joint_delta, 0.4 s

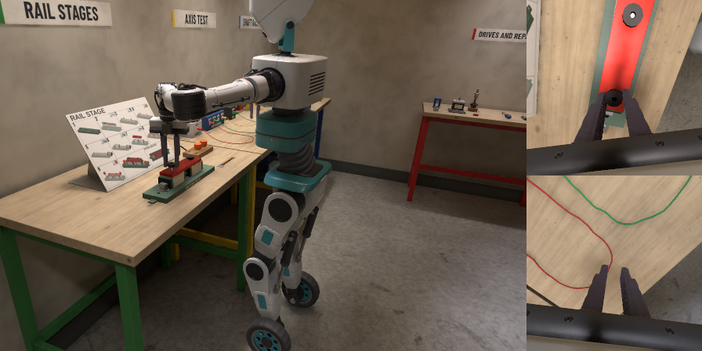R joints 97 78 -101 107 90 -86 -101, 404 -414 122, 0 0 -100, -77 -64 0, 22. L joints 71 83 -77 126 85 -87 159, 338 358 104, 0 0 -100, -90 -44 0, 29. Torso joints 392. Base. Camera -499 1332 588, 40 -83 -38, -89 -45 5

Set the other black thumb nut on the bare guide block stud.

L493498496497492509500490 B500500500
